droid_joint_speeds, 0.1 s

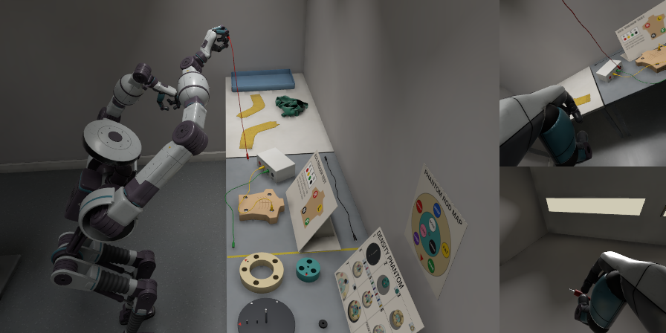R joints 160 -9 -79 68 2 -62 91, 766 404 729, 94 33 -9, 10 -1 99, 0, tips 26 44 133, 27 68 136, 9 56 79. L joints 149 98 -59 124 101 -103 29, 430 497 334, 0 0 -100, -100 -1 0, 9, tips 24 -37 133, 26 -79 135, 8 -54 93. Torso joints 285. Base. Camera 418 -1527 1357, 17 79 -59, 97 -24 -3

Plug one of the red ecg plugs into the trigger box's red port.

[-0.02, -0.03, 0.01, -0.03, -0.02, 0.01, -0.01, 1.00, -0.010, -0.030, 0.015, -0.011, 0.025, 0.023, 0.000, 0.000, 0.000, -0.01, 0.02, -0.02, -0.01, -0.01, 0.02, -0.03, 0.93, 0.000, 0.000, 0.000, 0.000, 0.000, 0.000, 0.000, 0.000, 0.000, 0.001, 0.000, 0.000, 0.00]
